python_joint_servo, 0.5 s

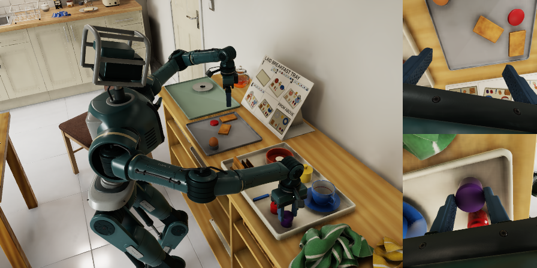R joints 91 29 -101 57 -84 80 93, 605 -241 52, 1 0 -100, -91 -41 -1, 43. L joints 103 66 -84 105 100 -106 41, 419 332 215, 0 0 -100, -1 100 0, 110. Torso joints 378. Base. Camera 400 -1125 976, -7 83 -55, 100 4 -6
right.servo_j([1.583, 0.506, -1.767, 0.997, -1.460, 1.405, 1.630])
right.gripper.move(0.043)
left.servo_j([1.791, 1.158, -1.458, 1.837, 1.748, -1.847, 0.720])
left.gripper.move(0.110)
torso.move(0.378)
base.move(0.000, 0.000, 0.000)

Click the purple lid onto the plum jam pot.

right.servo_j([1.591, 0.508, -1.763, 1.001, -1.458, 1.415, 1.630])
right.gripper.move(0.033)
left.servo_j([1.791, 1.159, -1.458, 1.837, 1.748, -1.846, 0.720])
base.move(0.000, 0.000, -0.001)
